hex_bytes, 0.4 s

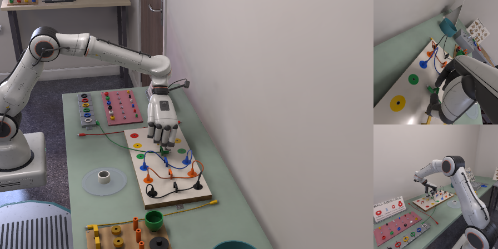R -49 950 1359, -12 99 -4, 27 0 -96, 9, tips 25 45 154, 25 89 157, 9 61 105, -14 57 94, -30 55 85. Base. Camera 1002, 2 53 85, 100 -4 0

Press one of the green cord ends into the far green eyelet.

8207F77F17FF7E0802EEF800800800800800800800800800800800800800800800800800800
